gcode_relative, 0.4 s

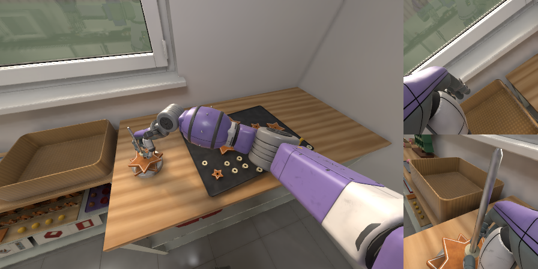R 468 180 73, -31 28 -91, 67 74 0, 8, tips 18 30 107, 18 61 108, 6 44 66, -10 41 60. L 441 447 345, 0 -1 -100, -99 -17 0, 96, tips 15 12 123, 21 -106 124, 4 -106 125, -13 -107 122. Base. Camera 141 -10 508, 68 -9 -73, -13 -99 0

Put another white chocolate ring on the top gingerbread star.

T1 G91 G1 X-0.2 Y0.1 Z-20.8 A0.0 B0.0 C0.0 S6.8
T1 M100 (index) 0.2 3.9 1.5
